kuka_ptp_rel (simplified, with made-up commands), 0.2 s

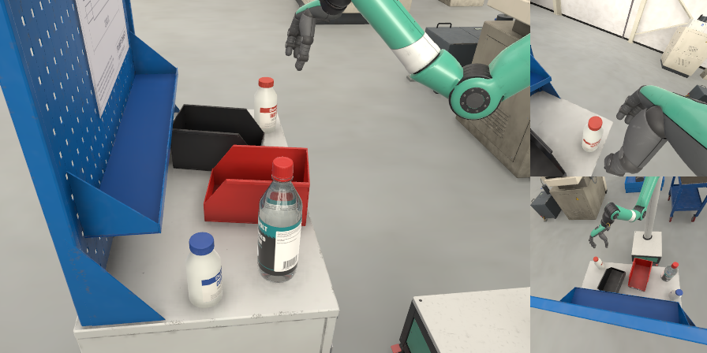R joints 27 37 95 -26 -99 54, 681 -387 238, 25 0 -97, 3 -100 1, 75, tips 22 11 153, 30 106 155, 6 108 155. Camera 905 718 631, -11 -82 -57, -99 12 2

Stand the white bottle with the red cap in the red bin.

PTP_REL {A1 -0.52, A2 -0.28, A3 -1.28, A4 -2.27, A5 1.63, A6 8.37}
GRIP(68.3)
SET_thumb({thumb_x 0.0, thumb_y -5.0, thumb_z 0.1})
SET_index({index_x 0.0, index_y 2.0, index_z 0.0})
SET_middle({middle_x 0.0, middle_y -1.8, middle_z 0.0})
